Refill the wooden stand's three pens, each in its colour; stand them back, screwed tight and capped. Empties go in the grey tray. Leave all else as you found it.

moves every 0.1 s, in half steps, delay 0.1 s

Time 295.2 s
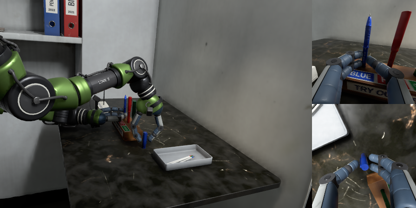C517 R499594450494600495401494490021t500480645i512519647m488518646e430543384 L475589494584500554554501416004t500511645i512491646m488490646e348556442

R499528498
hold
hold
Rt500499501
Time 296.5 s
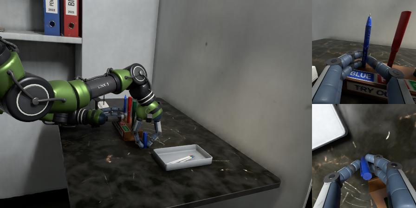C517 R500598450495600496401494490007t500487646i512511648m488511646e430544384 L475589494584500554554501416004t500511645i512491646m488490646e348556442

Rm500496500
Rm500495500
Rt500501500m500500499
Rt500502499i500498499m500500499
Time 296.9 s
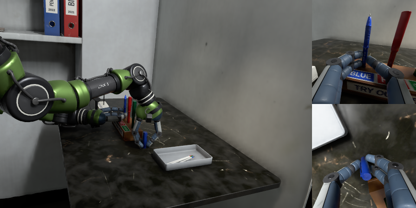C517 R500598450495600496401494490005t500487645i512512647m488506646e430544384 L475589494584500554554501416004t500511645i512491646m488490646e348556442

Ri500497499
hold
hold
R497474499t500502500i500497499m500499500
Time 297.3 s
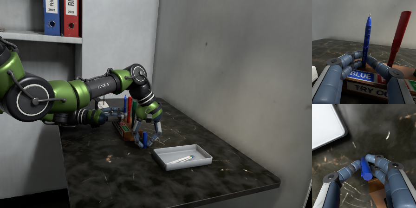C517 R500598450495600496401494490005t500487645i512512647m488507646e430544384 L475589494584500554554501416004t500511645i512491646m488490646e348556442

R499444504
R510412520500498500500
R523394539500494500500i500496499
R536392562498492501500
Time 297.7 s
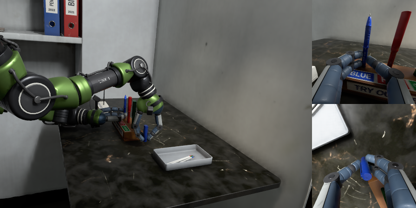C517 R500590451495600495401494489004t500488645i512512647m488506646e431543385 L475589494584500554554501416004t500511645i512491646m488490646e348556442

R546394584497488499500
R536400602497486499500
R515406613497486499500
R475418615498494501500
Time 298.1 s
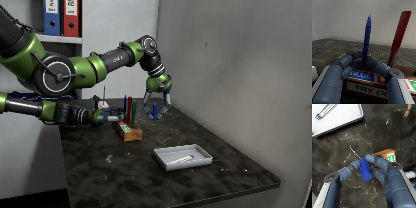C517 R507574464495600494402494483004t500487645i512512647m488506646e438533396 L475589494584500554554501416004t500511645i512491646m488490646e348556442

R436430610499502503500
R404446602501508502500
R386458591501510504500
R377468583501510504500
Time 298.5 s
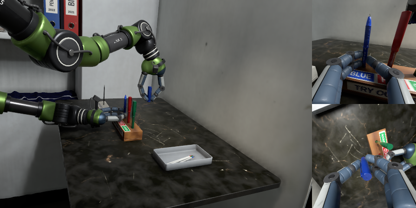C517 R498563481494600493402493484004t500487645i512512647m488506646e439520409 L475589494584500554554501416004t500512645i512491646m488490646e348556442

R379476576499510504500
R400494561499508504500
R425512543499506503500
R457518524501504502500
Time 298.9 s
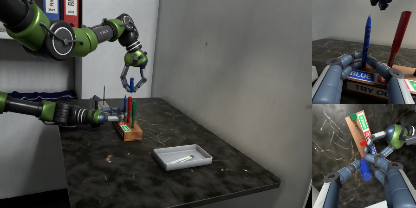C517 R481560493492599493401491489004t500487645i512512647m488506646e432515417 L475589494584500554554501416004t500512645i512491646m488490646e348556442

hold
hold
hold
hold
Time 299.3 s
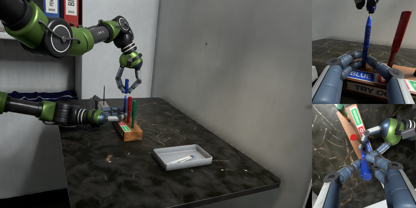C517 R477563496491599493401490490004t500487645i512512647m488506646e430514419 L475589494584500554554501416004t500512645i512491646m488490646e348556442

R497512499504500501500
R497524497507500502500
R497536497
R499544498504500501500
R500550500
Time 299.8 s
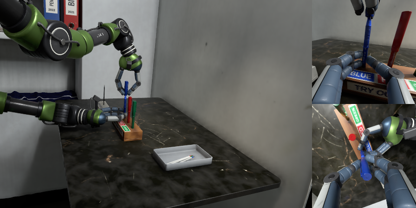C517 R477566496490599496401490490004t500487645i512512647m488506646e430516417 L475589494584500554554501416004t500512645i512491646m488490646e348556442

R500556500
R498550501
R497540499
R497526499
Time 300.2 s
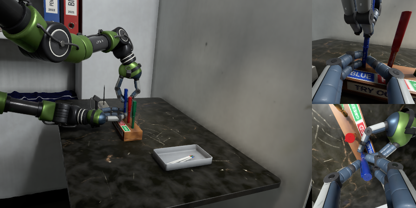C517 R477574496490599496401490490004t500487645i512512647m488506646e430516417 L475589494584500554554501416004t500512645i512491646m488490646e348556442

hold
hold
hold
hold
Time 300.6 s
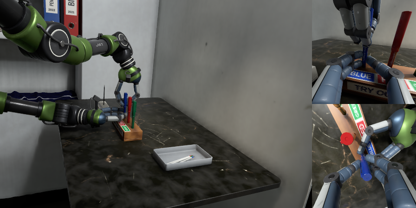C517 R476577496491599497401490490004t500487645i512511647m488506646e430516417 L475589494584500554554501416004t500511645i512490646m488490646e348556442

Ri500498499
Rt500499500i500500501
Rt500498500i500502500m500502500
Rt500497500i500503500m500503500
Rt500496500i500504499m500505500
Rt500495500i500506500m500509501
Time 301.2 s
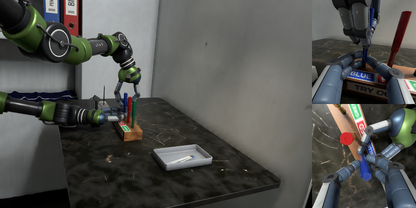C517 R476577496491599497401490490009t500485645i512514647m488508645e430516417 L475589494584500554554501416004t500512645i512491646m488490646e348556442

Rm500509501
Ri500503500
Rm500504500
Rm500502500
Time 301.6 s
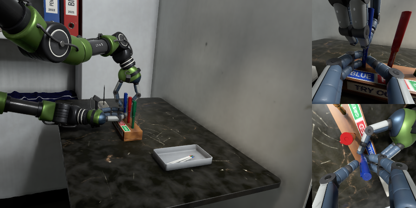C517 R476577496491599497401490490020t500481645i512519647m488517646e430516417 L475589494584500554554501416004t500512645i512491646m488490646e348556442

R499486498
R501464497
R501436497
R501414496
R499412496
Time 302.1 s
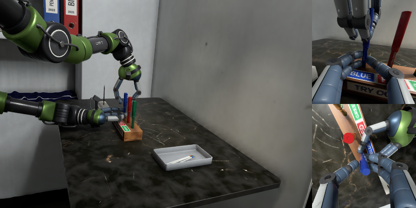C517 R477573496491600497401490490021t500480645i512519647m488518646e430517417 L475589494584500554554501416004t500512645i512491646m488490646e348556442

R498426494
R491450492501500496500
R480474490503500491500
R470494486506500486500
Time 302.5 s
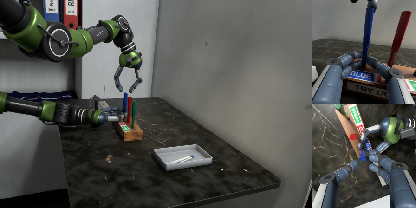C517 R476561495491600497401491490021t500480645i512519647m488518646e430516417 L475589494584500554554501416004t500512645i512491646m488490646e348556442

R470508486505500484500
R477516488505500488500
R486522494
R493526498
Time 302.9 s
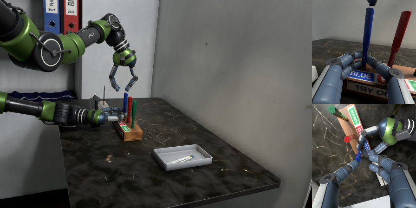C517 R472561494499600500401499489021t500480645i512519647m488518646e425523414 L475589494584500554554501416004t500512645i512491646m488490646e348556442

R497528499
R499528496
hold
R499524496498500501500t500497502
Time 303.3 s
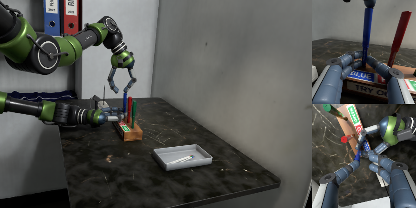C517 R472563494501600501401501489018t500483644i512519647m488518646e424524413 L475589494584500554554501416004t500511645i512490647m488490646e348556442

Rt500495503
R497514497
R496498495t500493504
R499486496
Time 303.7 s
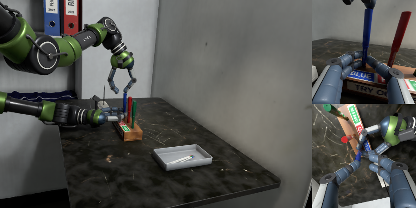C517 R472563494502600501401502490017t500484644i512519647m488518646e424524413 L475589494584500554554501416004t500511645i512490647m488490646e348556442

R503482497498500507500t500494503
R513482502499500509500
R526488509498500513500t500500499
R530504509496500514500t500503498
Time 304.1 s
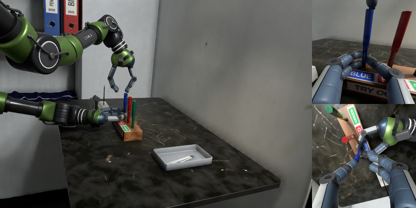C517 R472561494500600500401500489024t500477647i512519647m488518646e424523413 L475589494584500554554501416004t500511645i512490647m488490646e348556442

R526522509
R516536505498500507500t500502499
R507542502
R503536501
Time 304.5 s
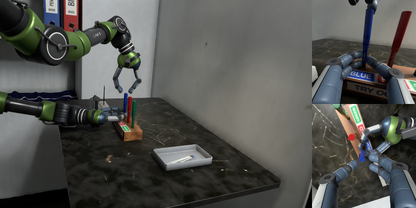C517 R476563495493600498401493489021t500480645i512519647m488518646e429518416 L475589494584500554554501416004t500511645i512490647m488490646e348556442

R500524500
hold
hold
hold
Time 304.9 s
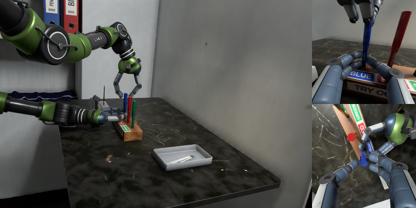C517 R477568496493600498401493490021t500480645i512519647m488518646e429518416 L475589494584500554554501416004t500511645i512490647m488490646e348556442

Rt500504500i500496500m500496500
Rt500505500i500495500
Ri500495500m500496500
Rt500505500i500495500m500495500
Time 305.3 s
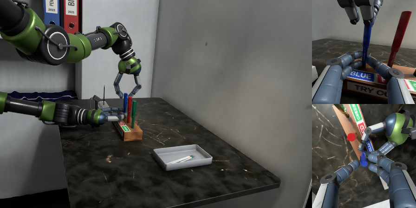C517 R477568496493600498401493490016t500483645i512516647m488516646e429518416 L475589494584500554554501416004t500511645i512490647m488490646e348556442

Rt500505500i500495500
Rt500500501i500495500m500495500
Rt500499500i500500499m500495500
Ri500500499m500495500
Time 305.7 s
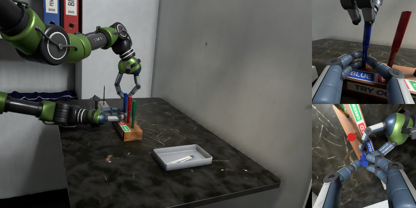C517 R477568496493600498401493490009t500486646i512513647m488511646e429518416 L475589494584500554554501416004t500511645i512490647m488490646e348556442

Rm500495500
Rt500504498i500497499m500499499
Rt500507497i500494498m500498498
hold
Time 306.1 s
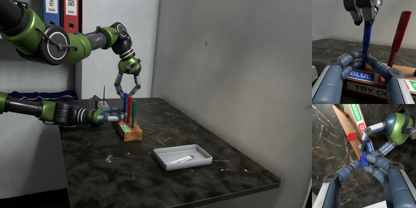C517 R477568496493600498401493489007t500485646i512513647m488506646e429518416 L475589494584500554554501416004t500511645i512490647m488490646e348556442

R499498498i500494498
R499492498t500504499
R499486498
R499486498
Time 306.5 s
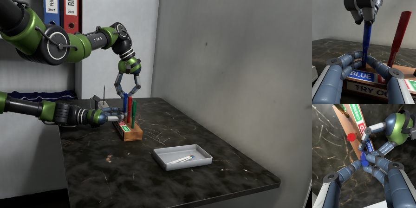C517 R477568496493600498401493489004t500487645i512513647m488505645e429518416 L475589494584500554554501416004t500511645i512490647m488490646e348556442

hold
hold
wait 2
Rt500511496i500489496m500496498 L497502499t500480490i500518491m500519491
Rt500511495m500494497 L497496499t500482491i500516492m500516492
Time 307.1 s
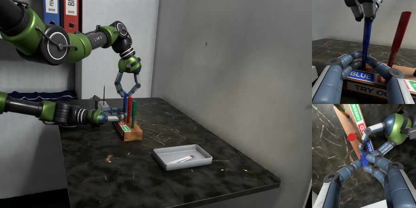C517 R477567496493600498401493489004t500487645i512512647m488504645e429518416 L475588494584500554554501416004t500511645i512490646m488490646e348556442

Rt500503499i500496499m500499500 L497494499t500494498i500506498m500505498
Rt500497501i500501500m500504502 Lt500501500i500499500m500499500
Rt500496501i500502500m500506502 Lt500503500i500498500m500498500
Rt500495500i500503499m500506501 Lt500503500i500497500m500497500
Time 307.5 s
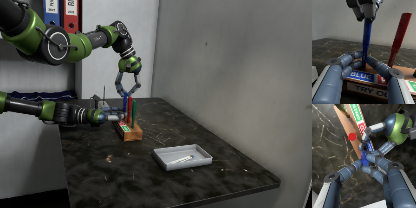C517 R477567496493600498401493489003t500488645i512514647m488502644e429518416 L475588494584500554554500416005t500512645i512490647m488490647e347556441

Rt500495499i500504499m500506500 Lt500504500i500496500m500496500
Rt500496500m500510501 Lt500504500i500495500m500495500
Rm500510501
Rm500508501
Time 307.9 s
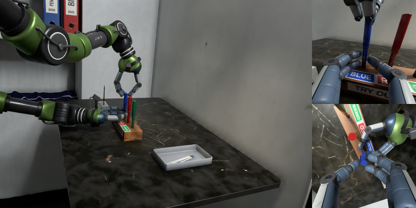C517 R477567496493600498401493489016t500482645i512518646m488512645e429518416 L475588494584500554554500416015t500517645i512485647m488485647e347556441

Rm500504501
R499494496t500495500i500504500m500506501 L496498495
R500472494i500505500 L485494486
R503446489m500504500 L469490481t500504500i500495500m500495500
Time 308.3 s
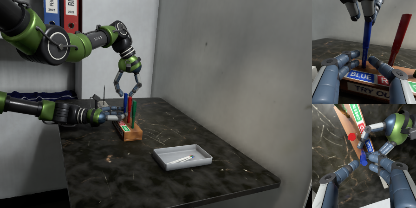C517 R477567496493600498401493489021t500480645i512519646m488518646e429518416 L475588494584500554554500416018t500518645i512483647m488483647e347556441

R510418472 L453484490503506497500t500506500i500494500m500494500
R517402455 L444480509506512494500
R521406447m500501500 L441472546509522489500
R520424450 L443464579512532486500
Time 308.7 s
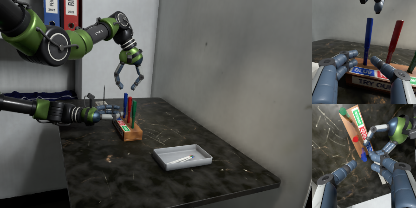C517 R478555492493600498401493489029t500476645i512523646m488522646e430520414 L468586493586498551551500414028t500524645i512478647m488478647e344555436

R514452464 L435462600514538485500
R507474481 L425462608516540484500
L404466595515532487500
L389468581511524488500
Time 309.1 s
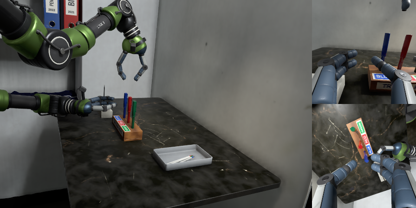C517 R481547487493600499401493489029t500476645i512523646m488523646e431520413 L460580506593489536536503407030t500524645i512477647m488477647e354557437

L378474559
L377476543
L391484526
L412488515
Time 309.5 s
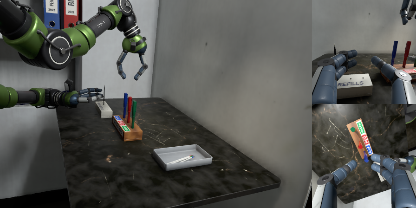C517 R480547487493600498401493489029t500476645i512523646m488523646e431520413 L441576518595483525526505404030t500524645i512477647m488477647e362558441

L444492507
hold
hold
hold
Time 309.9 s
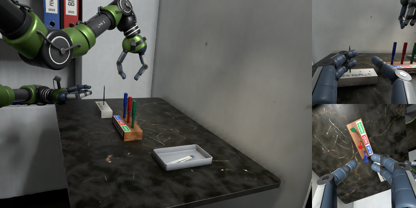C517 R481547487493600498401493489029t500476645i512523646m488523646e431520413 L432575519595483525526505404030t500524645i512477647m488477647e363558441

L499498498500502500500
hold
hold
hold
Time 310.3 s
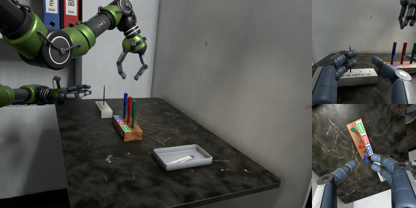C517 R481547487493600498401493489029t500476645i512523646m488523646e431520413 L432575519595483524525505403030t500524645i512477647m488477647e363558441

hold
hold
hold
hold
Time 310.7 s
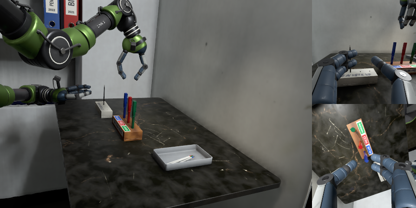C517 R481547487493600498401493489029t500476645i512523646m488523646e431520413 L432575519596483524525505403030t500524645i512477647m488477647e363558441

hold
hold
hold
hold
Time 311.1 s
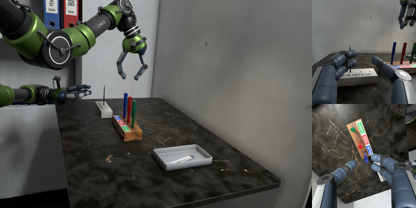C517 R481547487493600498401493489029t500476645i512523646m488523646e431520413 L432575519596483524525505403030t500524645i512477647m488477647e363558441

done
